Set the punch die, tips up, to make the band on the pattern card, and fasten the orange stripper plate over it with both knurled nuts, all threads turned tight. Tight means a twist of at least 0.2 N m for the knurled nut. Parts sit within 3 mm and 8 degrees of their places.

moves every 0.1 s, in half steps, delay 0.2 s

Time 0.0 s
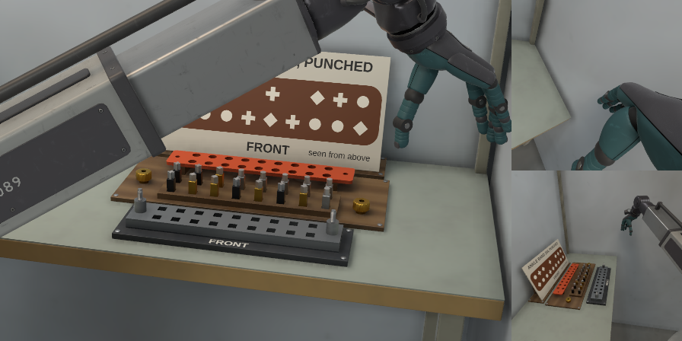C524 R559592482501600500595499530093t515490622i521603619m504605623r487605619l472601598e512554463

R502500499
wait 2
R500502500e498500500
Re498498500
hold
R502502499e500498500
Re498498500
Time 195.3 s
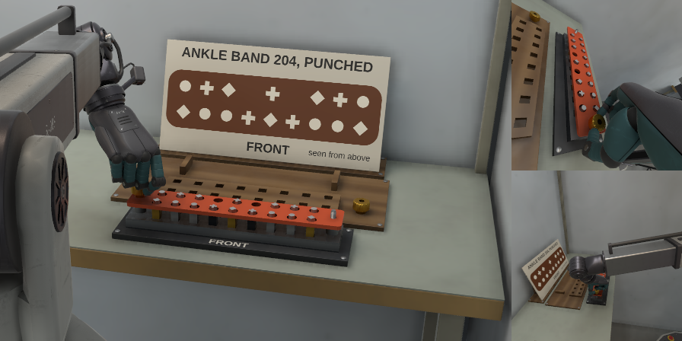C524 R460641537500600501570500428006t517528605i518566606m507533570r492529565l483531557e440588529

R502500499500408500500t499495501i500505500
R504500499500398498500t498493500i499506500m500501508r500501506l500500502
R505498497502394499500t500496499m500502509r500501507l500500505
R502498499502392500500m499502509r500501505l500500507
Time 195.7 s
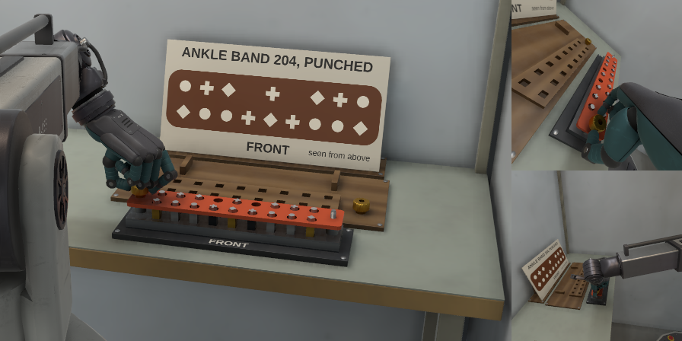C524 R460641537500600500598500481011t517525606i518570606m507533570r492529565l483531557e435588516

R504500499502392500500m499503508r500502507l500500510
R504500501502392500500m499502507r500502506l500501508
R502498500502396500500m500501503r500501504
R502498500502398500500m500501502r499500502
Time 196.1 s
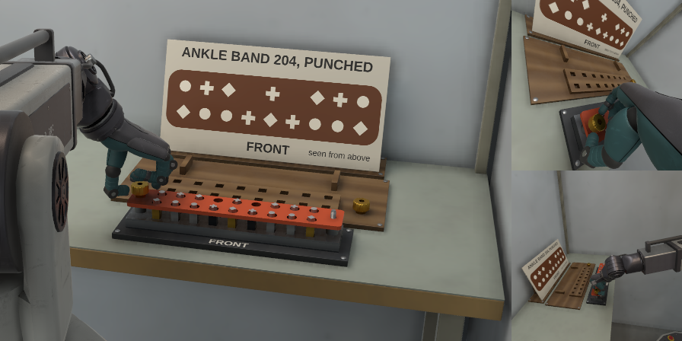C524 R461641537500600500582500558017t517522604i517573606m506535582r492530574l482531566e440588495

R504500501501400502500m500501502l500501502
R506500501501404502500
R505500503501406502500
R503500503501402502500m500500501l500500501
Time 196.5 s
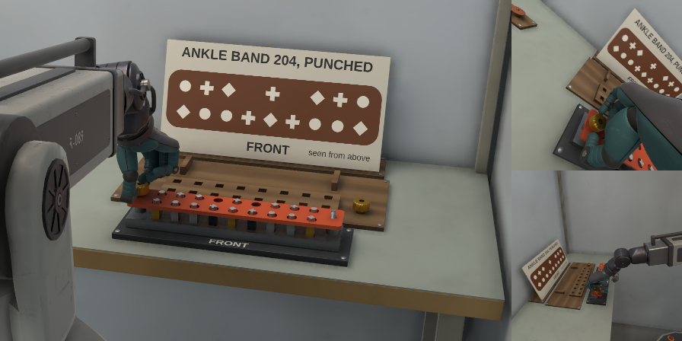C524 R461641537501600499519501598018t517522604i517573606m506536586r491531578l482532569e454587485

R501498502501396504500
R501498504501394504500
R501498504501392504500
R501500502499392504500
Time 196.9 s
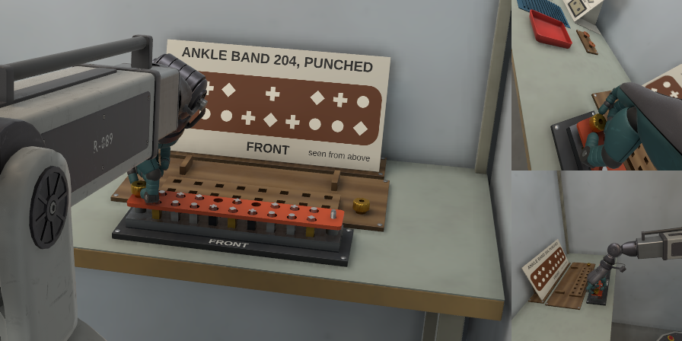C524 R461641537501600500447501585018t517522604i517573606m506536587r491531578l482532570e470587489

R501500502497392503500
R501500502498390501500
R502498500498390501500
R500498500498392501500
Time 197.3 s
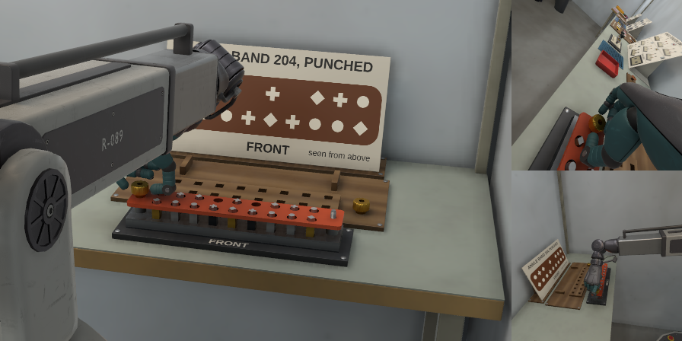C524 R461641538501600501402501521018t517522604i517573606m506536587r491531578l482532570e481588508

R500498502498402501500
R500498500498416501500
R500498500496442499500
R500498500496474499500
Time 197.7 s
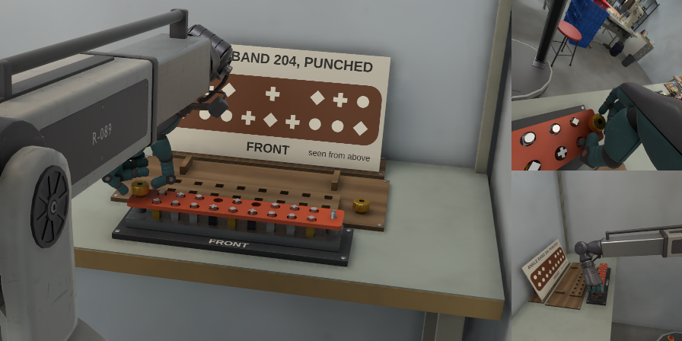C524 R460641538500600502415501448018t517522604i517573606m506536587r491531578l482532570e478588528

hold
hold
R502500500500500500500t500502500i500498500
Rt501505500i501494500
hold
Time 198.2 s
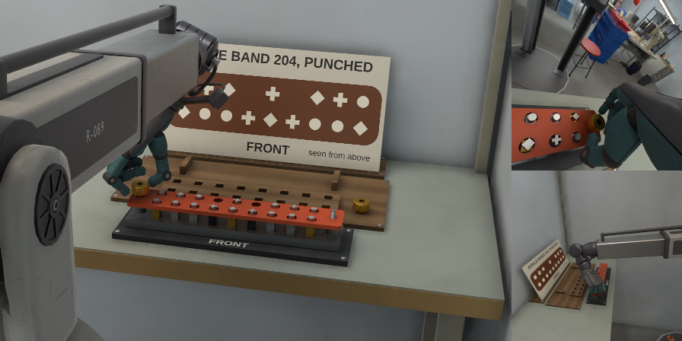C524 R460641538500600500426500433017t517522604i517573606m506536587r491531578l482532570e473588534

Ri501494499
Rt500502500i500495499
Rt500502500i501495499
Rt500503500i500500499
Rt500502498i501496498
